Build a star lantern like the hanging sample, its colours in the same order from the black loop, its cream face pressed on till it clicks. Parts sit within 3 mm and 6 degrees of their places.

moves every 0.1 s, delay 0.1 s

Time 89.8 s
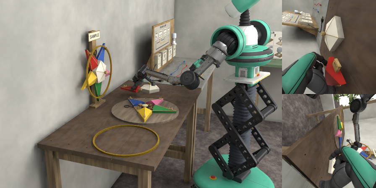C519 R595655802440577523464501407045t516506624i515588626m507543574r490540566l479539559e711609835 L489662767440576524463500407037t515491624i516422625m506456564r490459557l478459552e572626682

L500481454500490500500
L499491446500488500500t501488499r499499499
L497497442500487500500
L496500442500487500500
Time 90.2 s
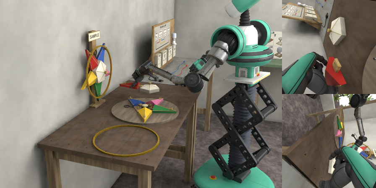C519 R595655802440577523464501407045t516506624i515588626m507543574r490540566l479539559e711609835 L489654749437576515477500403037t515491624i516422625m506455563r490458556l478459551e576626667

L495500442500487500500e520499471
L494500442500486500500e520500476
L493500442499486500500e520499479
L493500441499486500500
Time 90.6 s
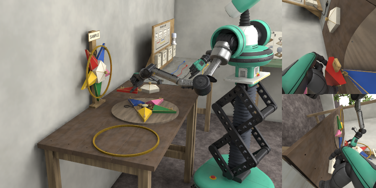C519 R595655802440577523464501407045t516506624i515588626m507543574r490540566l479539559e711609835 L487654723436576503496501400037t515491624i516422625m506455563r490458556l478458551e585625654

L494501442500486500500
L495503445500487500500
L496507452499489500500
L497512462499491500500
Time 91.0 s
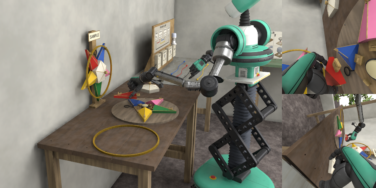C519 R595655802440577523464501407045t516506624i515588626m507543574r491540566l479539559e711609835 L484654698436576490516501401037t515491624i516422625m506455563r490458556l478458551e592624647

L497517475499494500500
L498519489500497500500
L500515498
L500507501
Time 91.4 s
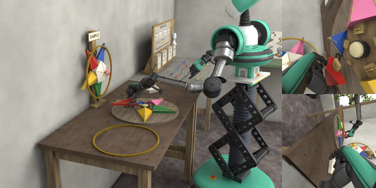C519 R595655802440577523464501407045t516506624i515588626m507543574r490540566l479539559e711609835 L483660686438576484525500403037t515491624i516422625m506455563r490458556l478458551e596625646

hold
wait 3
L501500500
L501502499
L501504499500499500500
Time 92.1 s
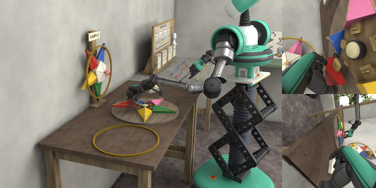C519 R595655802440577523464501407045t516506624i515588626m507543574r490540566l479539559e711609835 L483662686437576484525500403037t515491624i516422625m506455563r490458556l478458551e596626646

L502505499
L502504499
L502504499
L501504500
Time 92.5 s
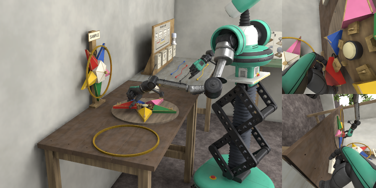C519 R595655802440577523464501407045t516506624i515588626m507543574r491540566l479539559e711609835 L483664686438576483526500403037t515491624i516422625m506455563r490458556l478458551e597626646

L501505500
L500505500
L500505500
L500504500
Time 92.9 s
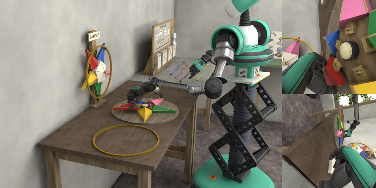C519 R595655802440577523464501407045t516506624i515588626m507543574r491540566l479539559e711609835 L484666686438576483526500403037t515491624i516422625m506455563r490458556l478458551e597627647

L500504499
L500505499
L500505500
L500505500
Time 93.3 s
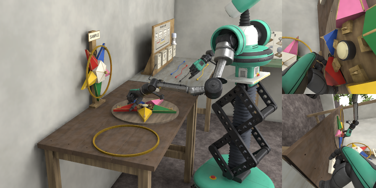C519 R595655802440577523464501407045t516506624i515588626m507543574r490540566l479539559e711609835 L483669686438576483526500403037t515491624i515422625m506455563r490458556l478458551e597627647

L500505500
L501504500
L501502500
hold
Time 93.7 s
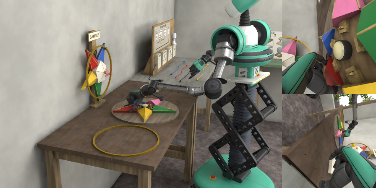C519 R595655802440577523464501407045t516506624i515588626m507543574r491540566l479539559e711609835 L484671686438576483526500403037t515491624i515422625m506455563r490458556l478458551e598628648

hold
Lt501494500i500506500
L500499500t501500500i500501500
Lt500501500i500499500
L500498500t500501500i500499500
Lt500502500i501498500
L500498500t500503500i501498500
Lt500504500i500493500m500501504r500500503l500501502
